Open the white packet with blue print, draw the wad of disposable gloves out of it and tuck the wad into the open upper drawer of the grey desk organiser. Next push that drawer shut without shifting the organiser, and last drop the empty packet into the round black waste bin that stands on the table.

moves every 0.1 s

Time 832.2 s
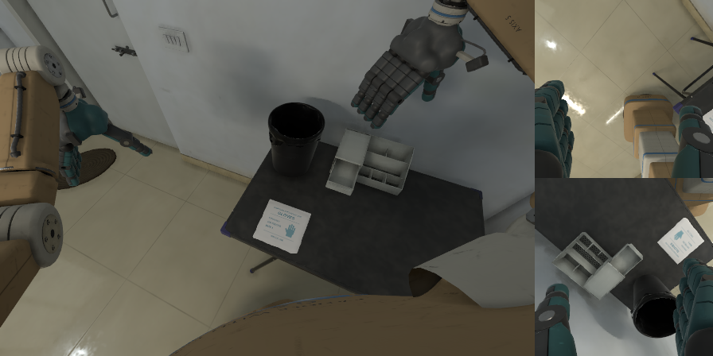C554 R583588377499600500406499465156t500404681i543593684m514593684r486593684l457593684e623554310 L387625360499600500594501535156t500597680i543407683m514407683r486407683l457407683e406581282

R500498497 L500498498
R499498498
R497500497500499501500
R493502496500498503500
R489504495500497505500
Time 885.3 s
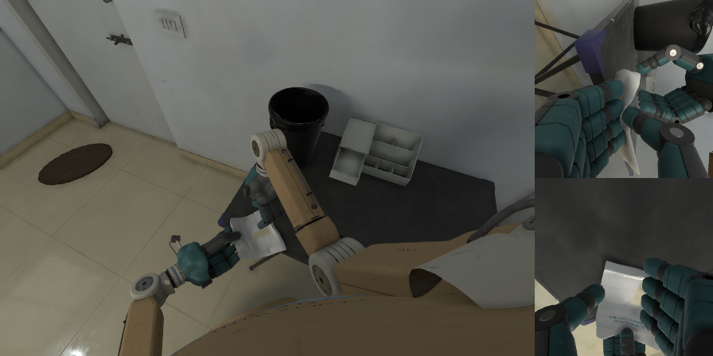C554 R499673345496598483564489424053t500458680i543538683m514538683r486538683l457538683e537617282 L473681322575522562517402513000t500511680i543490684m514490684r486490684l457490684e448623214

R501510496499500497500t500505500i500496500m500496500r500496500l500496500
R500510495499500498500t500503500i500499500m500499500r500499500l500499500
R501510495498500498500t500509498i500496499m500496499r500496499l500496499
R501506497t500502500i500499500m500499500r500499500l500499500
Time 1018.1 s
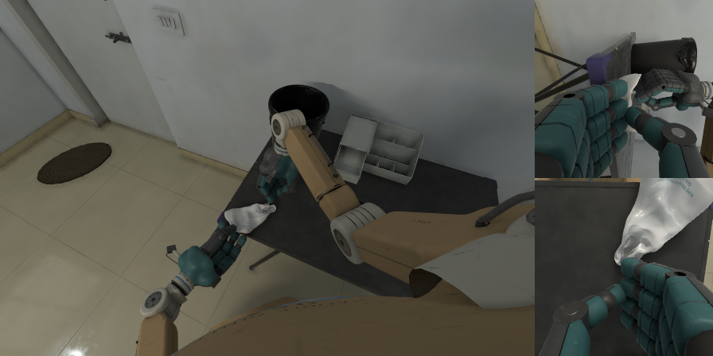C554 R511672364493598484409501541000t500490679i543507683m514507683r486507683l457507683e549612299 L469678325556517581510402514000t500514680i543495684m514495684r486495684l457495684e457622207

R504498502t500505498i500498499m500500499r500500499l500498499
R504498502t500501499i500499499m500501499r500501499l500499499
R504498502t500499500i500499500m500502500r500502500l500499500
R504498503
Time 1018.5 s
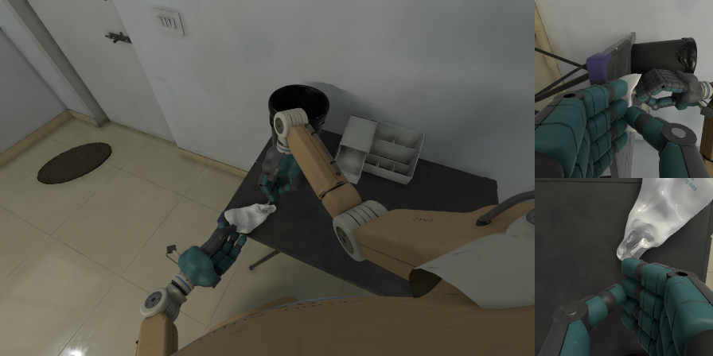C554 R513671366493598484409501541000t500490679i543507683m514507683r486507683l457507683e550612300 L469678325556517581510402514000t500514680i543495684m514495684r486495684l457495684e457622207

R504498503i500499500l500499500
R504498502
R504498502
R504497503m500501500r500501500
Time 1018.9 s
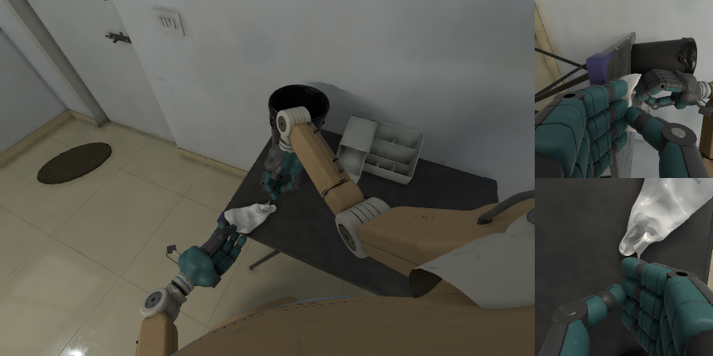C554 R514671367493598484409501541000t500490679i543508683m514508683r486508683l457508683e552611301 L469678325556517581510402514000t500514680i543495684m514495684r486495684l457495684e457622207

R504497503
R504498502
R504498502
R504498503t500501500
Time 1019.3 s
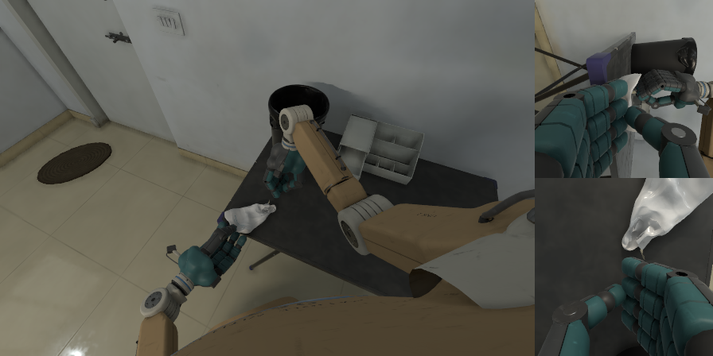C554 R516671368493598484409501542000t500490679i543508683m514508683r486508683l457507683e553611303 L469678325556518581510402514000t500514680i543495684m514495684r486495684l457495684e457622207

R504498503
R504498502m500501500r500501500
R504498502m500501500r500501500
R504498503m500500499r500500499
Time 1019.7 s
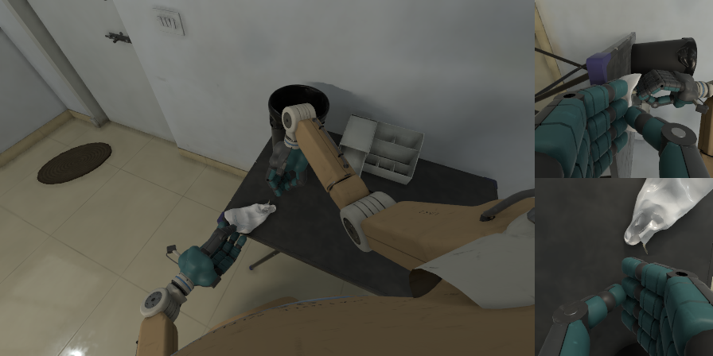C554 R518671370493598484409501542000t500490679i543508683m514508683r486508683l457508683e554610304 L469678325556517581510402514000t500514680i543495684m514495684r486495684l457495684e457622207

R504498503m500500499r500500499
R504497502m500500499r500500499
R504497502m500500501r500500501
Rm500500501r500500501
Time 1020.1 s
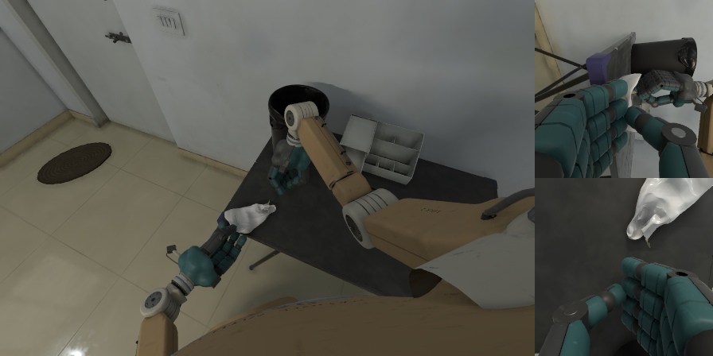C554 R520671372493598484409501542000t500490679i543507683m514507683r486507683l457507683e555609305 L469678325556517581510402514000t500514680i543495684m514495684r486495684l457495684e457622207

R501498500m500499500r500499500
Rm500500499r500500499
Rt500501500
hold
R501495496501502504500t500497500i500503500m500504500r500504500l500503500 L498489499501501499500
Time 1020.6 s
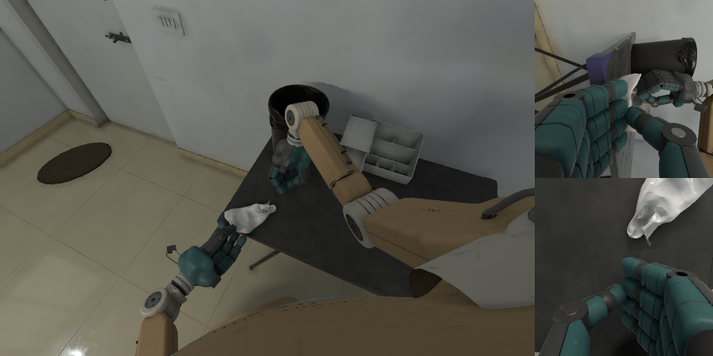C554 R520671372493598484409501542000t500490679i543507683m514507683r486507683l457507683e556609306 L469678325556518581510402514000t500514680i543495684m514495684r486495684l457495684e457622207

R504489491502506511500t500484501i500515501m500510500r500510500l500515501 L495477500502503499500
R507485487502508515500t500479501i500518500m500525501r500525501l500518500 L494470501502505498500
R507485486502509516500t500473501i500523500m500519500r500519500l500523500 L494468502502505498500
R506485487502509516500t500480500i500517500m500517500r500517500l500517500 L493468504503505498500
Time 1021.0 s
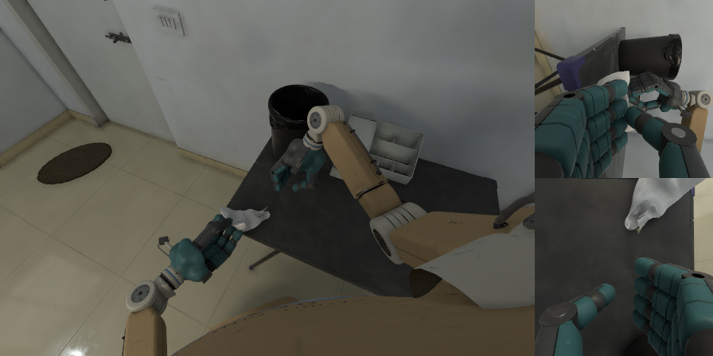C554 R522665368471595490417480552032t500470681i543528684m514528684r486528684l457528684e569612299 L467666326562514577509401511000t500514680i543495684m514495684r486495684l457495684e456622206

R506485487502509516500i500511500m500511500r500511500l500511500 L493469505503504498500
R505485487502509516500 L493470507502503498500
R504486487502509516500 L494471509502502498500
R503486486502509517500 L493470511502502499500
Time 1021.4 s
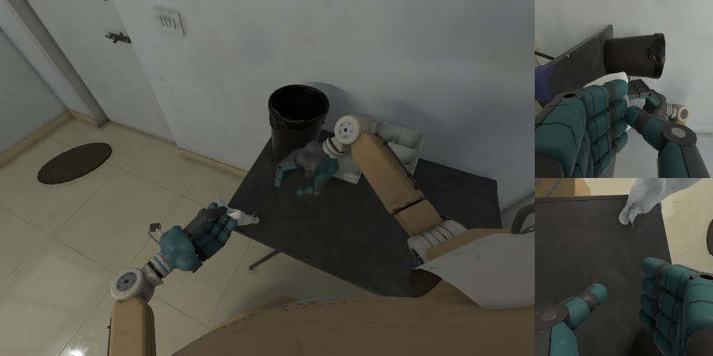C554 R524660363452588498429463560049t500461680i543536684m514536684r486536684l457536684e586611288 L464655330565511575507401509000t500514680i543495684m514495684r486495684l457495684e452623207

R501487486502508517500t500499500 L493470511502502499500
R499487486502508517500 L493470511502502498500
R496488486502509516500 L493471511502502498500
R495489486502509516500 L493471510502502499500
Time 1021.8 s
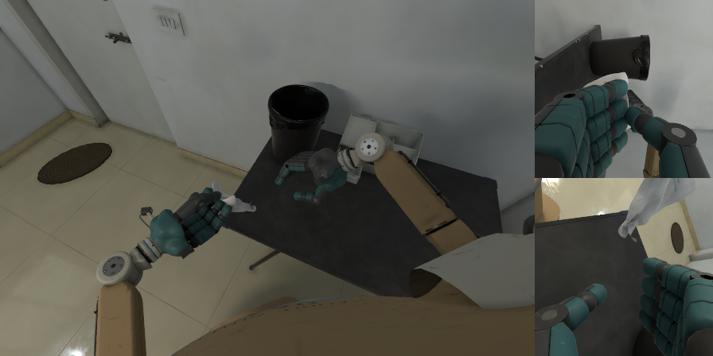C554 R523655358431572509451444567050t500461680i543536684m514536684r486536684l457536684e598610276 L461641336568508573505400506000t500514680i543495684m514495684r486495684l457495684e448623211

R493490486502509516500 L493471510502502499500
R491491486502509516500 L494471510502502498500
R489492487502508516500 L494471511502502498500
R487492487503508515500 L493470511502502499500
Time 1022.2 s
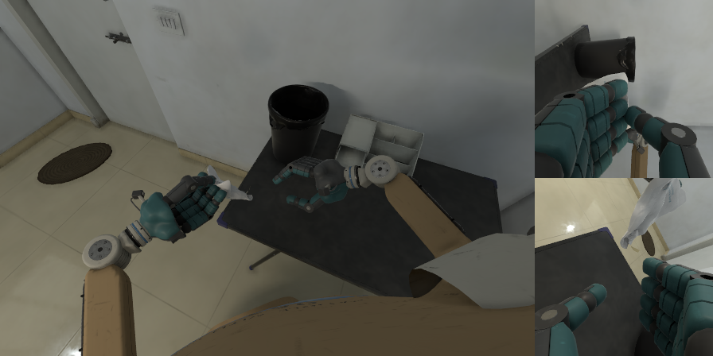C554 R518651353418554521474433570050t500461680i543536684m514536684r486536684l457536684e602610263 L459629341570505571504400504000t500514680i543495684m514495684r486495684l457495684e442623216

R485492486503509515500 L493471511502502499500
R484493486502509515500 L495479506
R484494486502508516500 L498490502
R483493486502508516500
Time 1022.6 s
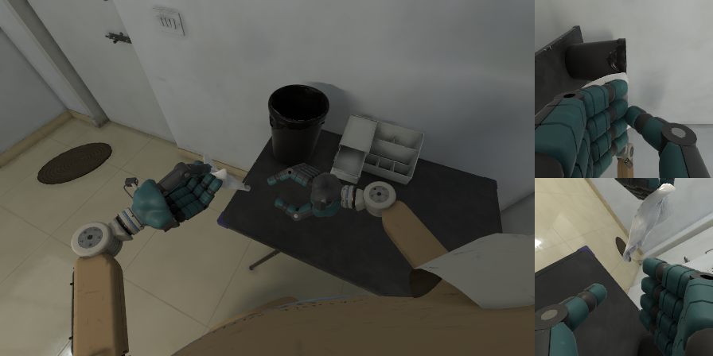C554 R511648347412533534499428569050t500461680i543536684m514536684r486536684l457536684e597613249 L457622344572504570503400503000t500514680i543495684m514495684r486495684l457495684e439623220

R483494486502509515500 L500499499
R483494486502509515500
R483494486503509515500
R482494486503508515500
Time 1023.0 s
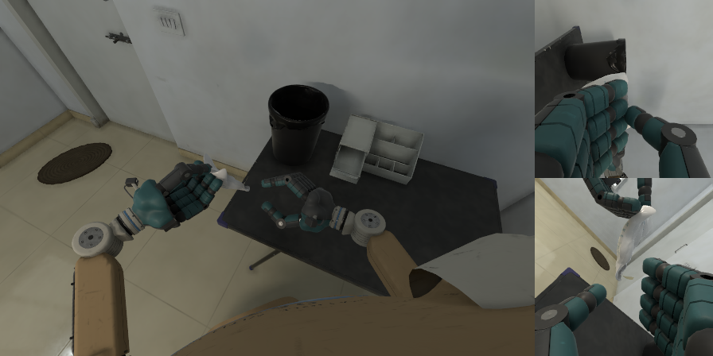C554 R504646342412512547525428565050t500461680i543536684m514536684r486536684l457536684e584617235 L457622344571504570503400502000t500514680i543495684m514495684r486495684l457495684e439623220

R483494486502508515500
R488495490501506511500
hold
hold
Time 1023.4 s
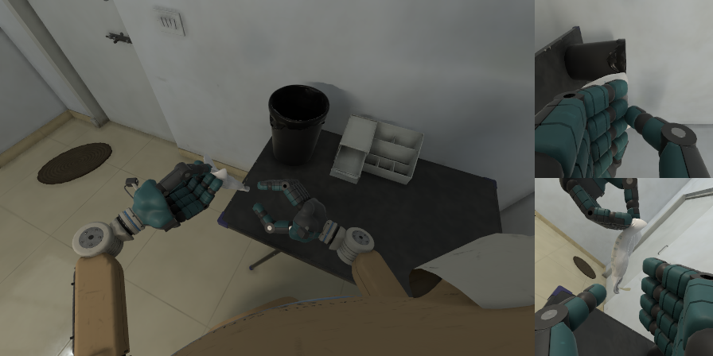C554 R500644339415500553538431561050t500461680i543536684m514536684r486536684l457536684e573618228 L458622344571504570503400502000t500514680i543495684m514495684r486495684l457495684e439623221

hold
hold
hold
hold
R491500504t500501500i500498500m500498500r500498500l500498500
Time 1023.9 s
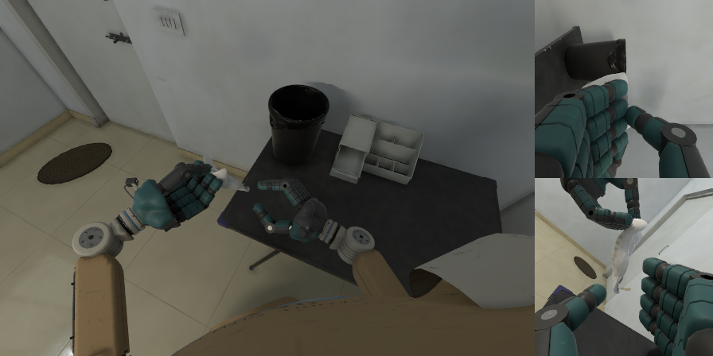C554 R500645339415500552538431562050t500461680i543536684m514536684r486536684l457536684e573618228 L457622344571504570503400502000t500514680i543495684m514495684r486495684l457495684e439623220

R482501509t500502500
R478501511t500505499i500497499m500497499r500497499l500497499
R480502510t500504500i500496500m500496500r500496500l500496500
R483501508t500505500i500495500m500495500r500495500l500495500
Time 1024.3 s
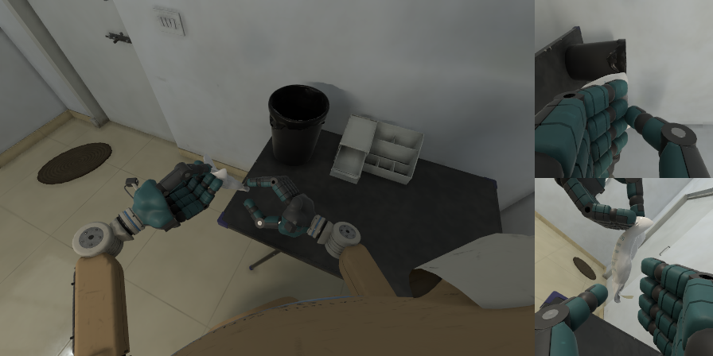C554 R492646344415500552538431561044t500463680i543534683m514534683r486534683l457534683e566620232 L458623344571504570503400502000t500514680i543495684m514495684r486495684l457495684e439623220

R485500507i500495500m500495500r500495500l500495500
R486499508t500504500i500495500m500495500r500495500l500495500
R486499507t500504500i500495500m500495500r500495500l500495500
R486498507t500504500i500495500m500495500r500495500l500495500
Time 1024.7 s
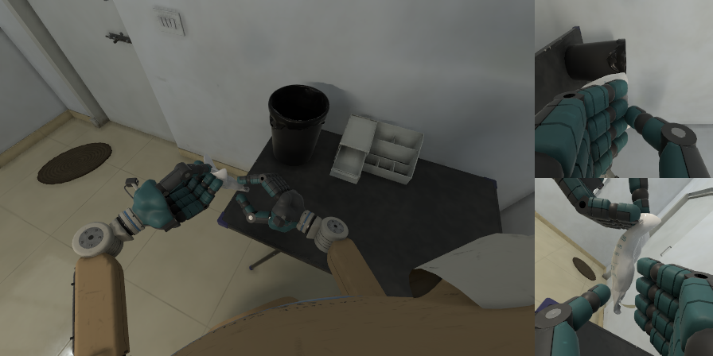C554 R485646347415500552538431561034t500467680i543528683m514528683r486528683l457528683e561621236 L458622344571504570503400502000t500514680i543495684m514495684r486495684l457495684e439623220

R488498506t500504500i500495500m500495500r500495500l500495500
R493499503t500504500i500495500m500495500r500495500l500495500
R498499500t500504500i500495500m500495500r500495500l500495500
Rt500504500i500495500m500495500r500495500l500495500
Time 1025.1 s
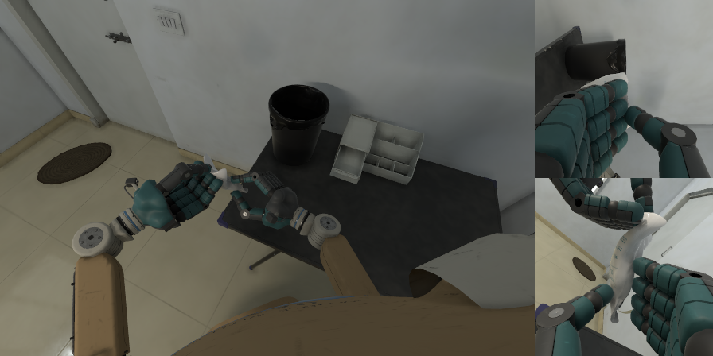C554 R482646349415500552538431561024t500471680i543522683m514522683r486522683l457522683e559622238 L458622344571504570503400502000t500514680i543495684m514495684r486495684l457495684e439623220

Rt500504500i500495500m500495500r500495500l500495500
Rt500504500i500495500m500495500r500495500l500495500
Ri500495500m500495500r500495500l500495500
Rt500504501i500495500m500495500r500495500l500495500
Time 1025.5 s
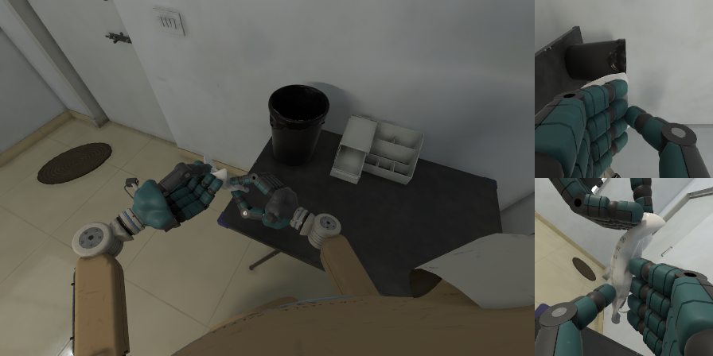C554 R482646349415500552538431562015t500475680i543516683m514516683r486516683l457516683e559622238 L458622344571504570503400502000t500514680i543495684m514495684r486495684l457495684e439623220

Ri500495500m500495500r500495500l500495500
Rt500504500i500495500m500495500r500495500l500495500
Rt500505500i500495500m500495500r500495500l500495500
Rt500505500i500495500m500495500r500495500l500495500
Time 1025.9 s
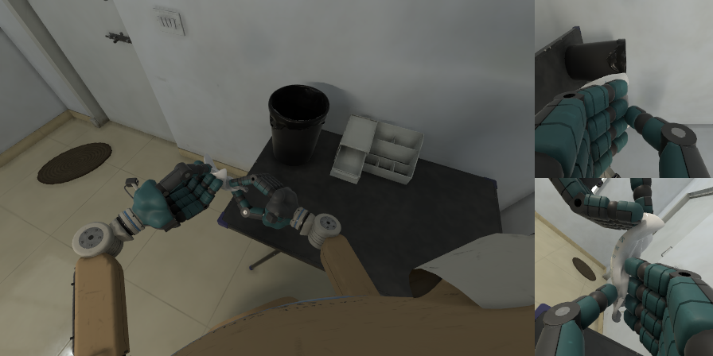C554 R482646349415500552538431562006t500478680i543510684m514510684r486510684l457510684e559622238 L458622344571504570503400502000t500514680i543495684m514495684r486495684l457495684e439623220

Rt500505500i500495500m500495500r500495500l500495500
Rt500505500i500495500m500495500r500495500l500495500
Rt500506500i500496500m500496500r500496500l500496500
Rt500506500
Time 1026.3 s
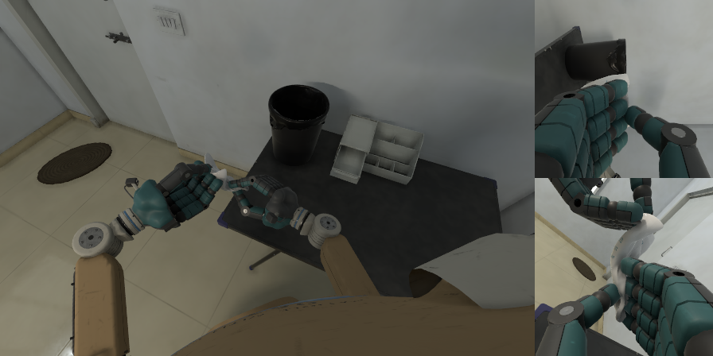C554 R482646349415500552538431562000t500482682i543506684m514506685r486506684l457506684e559622238 L458623344571504570503400502000t500514680i543495684m514495684r486495684l457495684e439623220

Rt500506498i500497499m500497499r500497499l500497499
Rt500516492i500492496m500492496r500492496l500492496
Rt500526487i500487494m500487494r500487494l500487494
Rt500528485i500486494m500486494r500486494l500486494
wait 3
R501499499
hold
hold
R501499499
hold
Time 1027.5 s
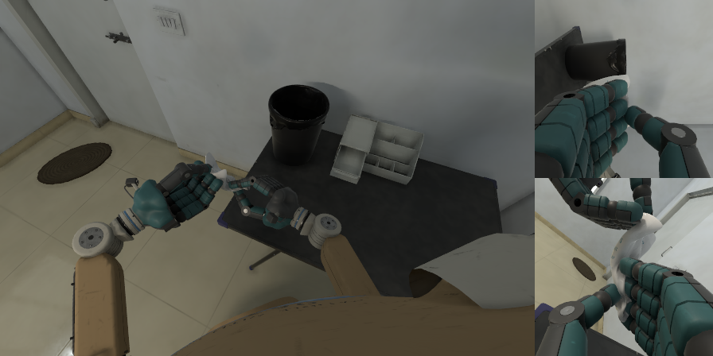C554 R482646349415500552538431562000t500483681i543505684m514505684r486504684l457504684e559622238 L458623344571504570503400502000t500514680i543495684m514495684r486495684l457495684e439623220

hold
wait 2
R502501500
R505504500
R506506500
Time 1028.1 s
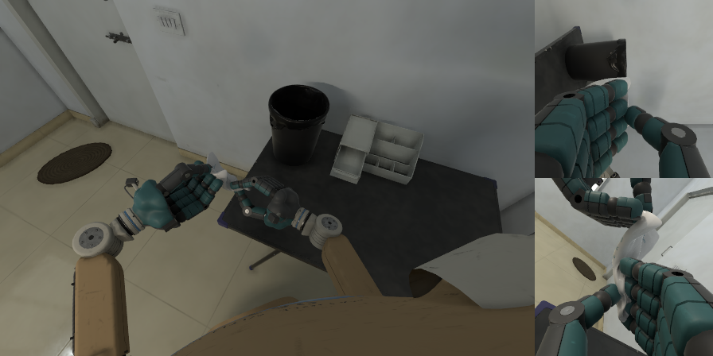C554 R483648350415500552538431562000t500483681i543505684m514505684r486505684l457504684e560622239 L458623344571504570503400502000t500514680i543495684m514495684r486495684l457495684e439623220

R506506500
R506507500
R506507499
R505505499
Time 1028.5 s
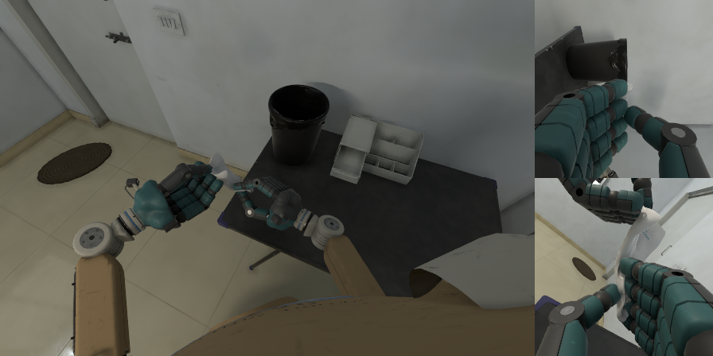C554 R485650350415499552538431562000t500483681i543505684m514505684r486505684l457505684e562622240 L458623344571504570503400503000t500514680i543495684m514495684r486494684l457495684e439623220

hold
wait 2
R502503499
R504505499
R505506499
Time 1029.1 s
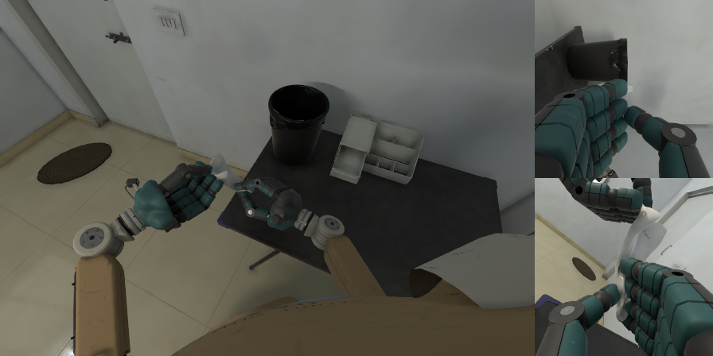C554 R485650350415499552538431562000t500483681i543505684m514505684r486505684l457505684e562622240 L458623344571505570504400503000t500514680i543494684m514494684r486494684l457495684e439623220

R506507499
R506507499
R507508499
R507508499
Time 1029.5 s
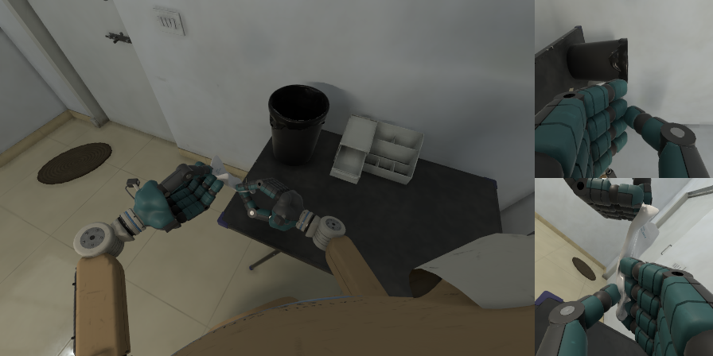C554 R487652350415499552539431561000t500484681i543505684m514505684r486505684l457505684e563622241 L458624344571505570504400503000t500512680i543494684m514494684r486494684l457494684e440623220

R507508499 Lt500475486
R507509499
R507509499
R508510499
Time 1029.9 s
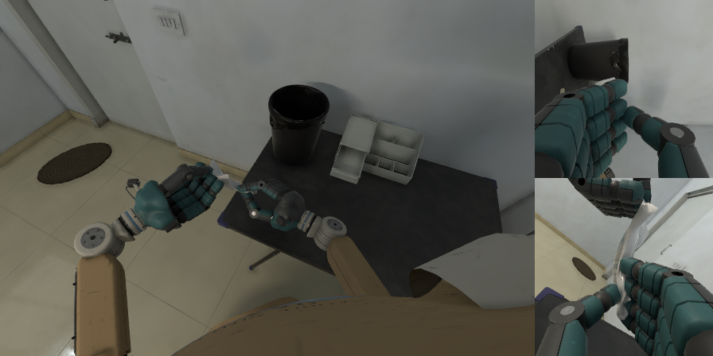C554 R488653351415499552539431561000t500484680i543505684m514505684r486505684l457505684e564622242 L458624344571505570504400503000t500511679i543494684m514494684r486494684l457494684e440623220

R508510498
R509511498
R509511498
R500498499500500500500 L500498499500500500500
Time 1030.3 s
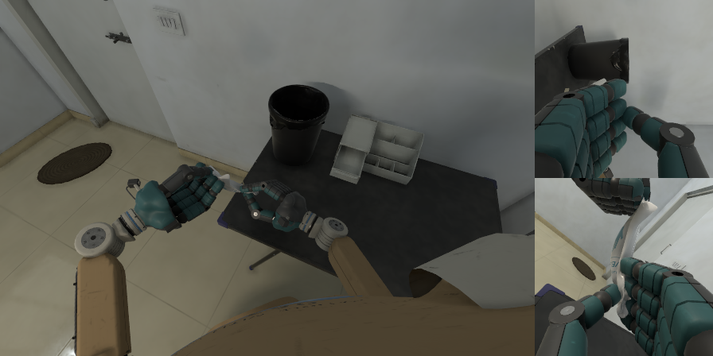C554 R489655351415498552539431561000t500484680i543505685m514505685r486505685l457505685e565622243 L458624344571505570504400503000t500510679i543493685m514493685r486493685l457493685e440623220

R498497498500500499500
hold
R501500498 L499498498
hold
hold
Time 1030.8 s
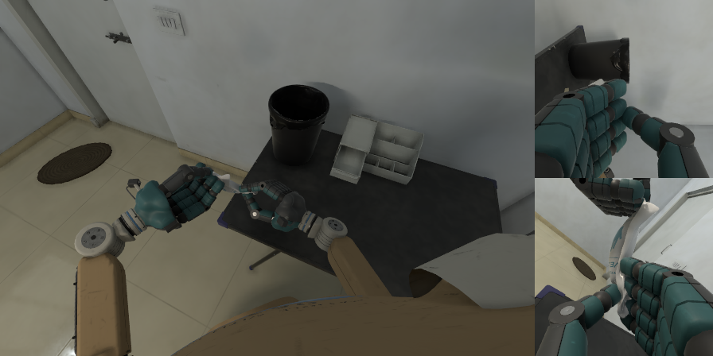C554 R488654351415499552539431561000t500484680i543505684m514505685r486505684l457505684e565622243 L458624344571506570504400504000t500510679i543493685m514493685r486493685l457493685e440623220

hold
R502501498500501498500
R503503498
R504505499
R505506500
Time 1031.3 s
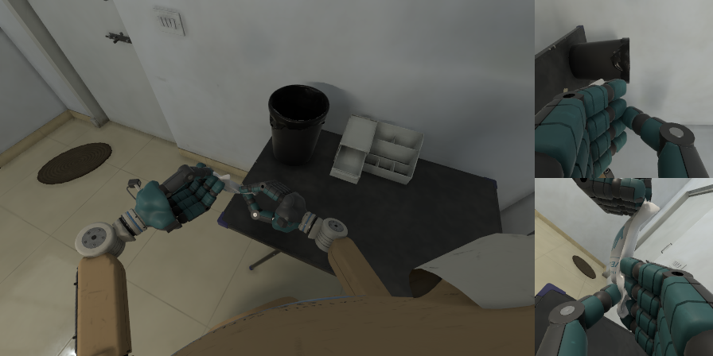C554 R489655351415499553538431561000t500484680i543505685m514505685r486505684l457505684e565622242 L458625344571506570504400504000t500510679i543493685m514493685r486493685l457493685e440623220

R506506499
R507507499
R508508499
R508509499
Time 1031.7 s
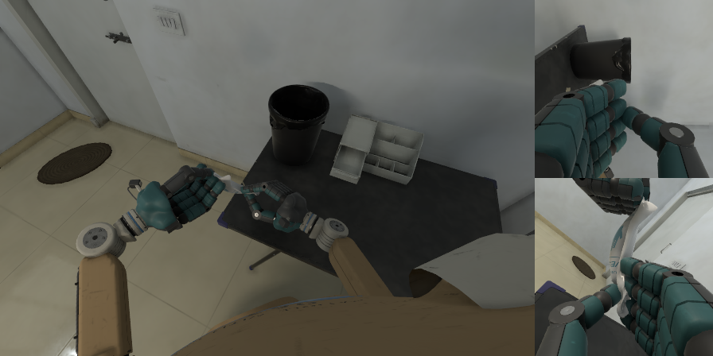C554 R490656351415499553539431561000t500484680i543505685m514505685r486505685l457505684e566622243 L459626344571507570505400504000t500509679i543493685m514493685r486493685l457493685e440623220

R499498499500500500500 L500498499500500500500
R498497497500500499500
hold
hold
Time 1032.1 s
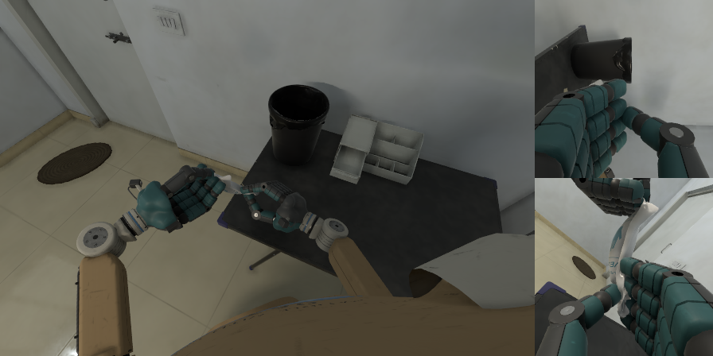C554 R489655351415499553539431561000t500484680i543505684m514505685r486505684l457505684e565622243 L459626344571507570505400505000t500509679i543493685m514493685r486493685l457493685e440623220

hold
hold
hold
R501500499 L500498499
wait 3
R500499498
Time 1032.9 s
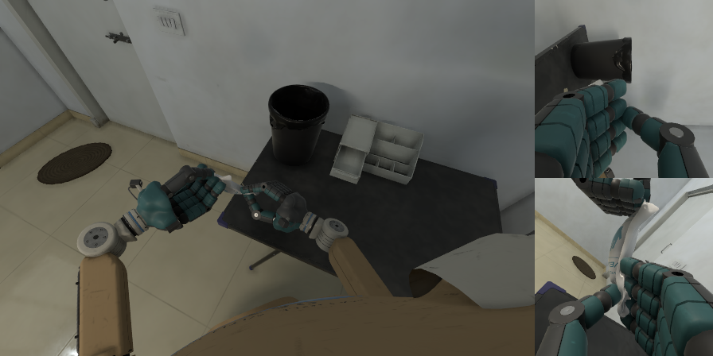C554 R489655351415499552539431561000t500484680i543505684m514505685r486505684l457505684e565622243 L459626344572507570505400505000t500509679i543493685m514493685r486493685l457493685e440623221

R499498498499500499500 Lt500485492i500507495m500507495r500507495l500507495
R499498498 Lt500505499i500491498m500488500r500488500l500491498
R499497499 L500499498t500520502i500485499m500480501r500480501l500485499
R499496499 Lt500526502i500479499m500477499r500477499l500479499
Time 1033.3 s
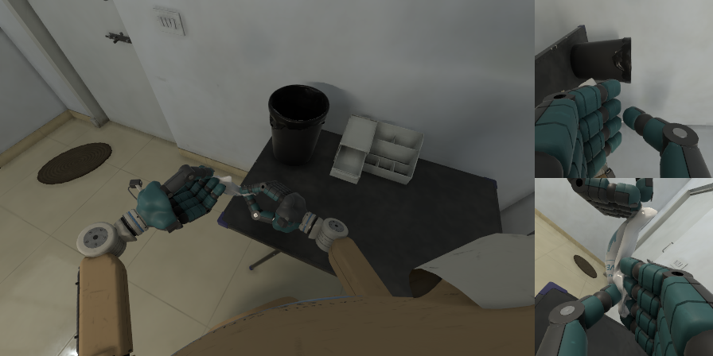C554 R489655350415500553538431562000t500484680i543505684m514505685r486505684l457505684e565622242 L459626344571507570505400504009t500516679i543482684m514482684r486482684l457482684e440623221

R498495499 L499500498t500524502m500484499r500484499
L494499493t500515501i500490499m500489499r500489499l500490499
R500496499 L488498487m500495500r500495500
R504496500 L485497485500501500500
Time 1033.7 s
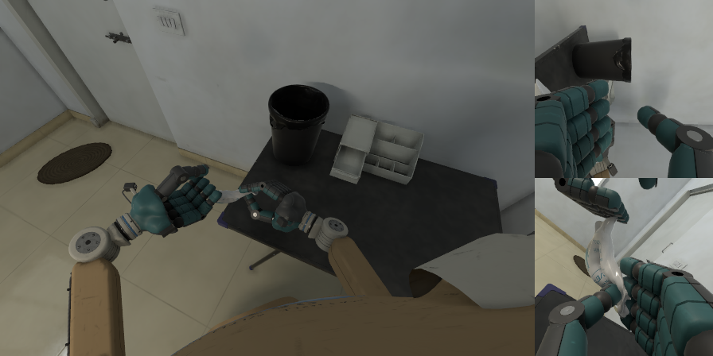C554 R489654350415500552538431562000t500484680i543505684m514505685r486505684l457505684e565622242 L455625340572507570505400505040t500534680i543468683m514468683r486468683l457468683e438623218

R509496502 L486499486500502500500m500499500r500499500
R511496503501500500500 L489502492501505500500
R510495504502499500500 L493506497501509499500
R507496503504497499500 L496510504500512499500
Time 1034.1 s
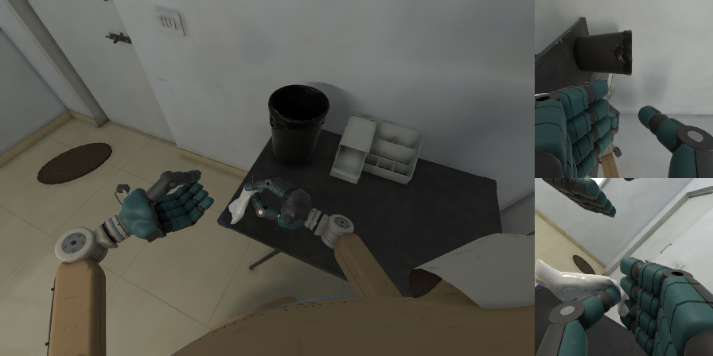C554 R493653352414500551537429561000t500484680i543505684m514505685r486505684l457505684e569622244 L451628338578506562505400504041t500535680i543468683m514468683r486468683l457468683e429623218

R505495503506495499500 L499513508500515499500
R503494502510492498500 L501514510501517499500
R501493502513490497500 L501515511501517500500
R500493502514489497500 L501514511500517500500
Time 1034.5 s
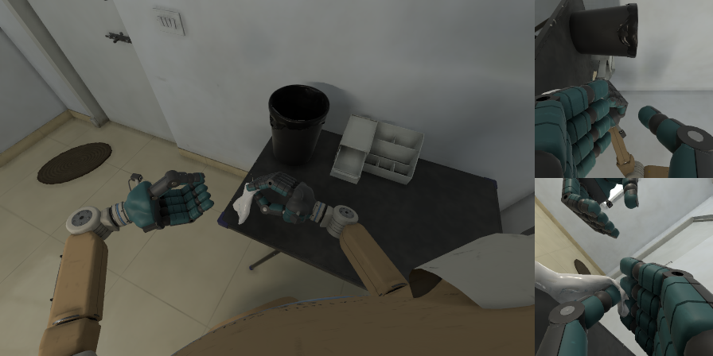C554 R494651353408496540527419553000t500484680i543505684m514505685r486505684l457505684e573622251 L452635342591503541503400501041t500535680i543468683m514468683r486468683l457468683e420618236

R500492502514489497500 L502514510500517501500
R499493502512490497500 L502512509500515501500
R499494501511491497500 L502511508500513501500
R499494501511491497500 L501508506500511501500
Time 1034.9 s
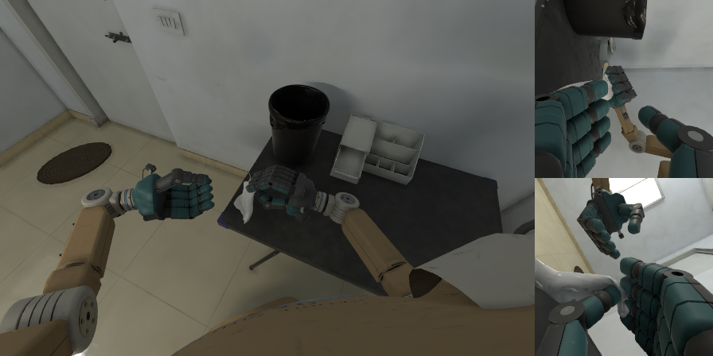C554 R494649354403494525516410540000t500484680i543505684m514505685r486505684l457505684e576621261 L452640346598502521502400500041t500535680i543468683m514468683r486468683l457468683e415607258

R499493501512491497500 L501503502500506501500
R498492502513490497500
R498492501513489497500 L500499497
R498492502514488496500
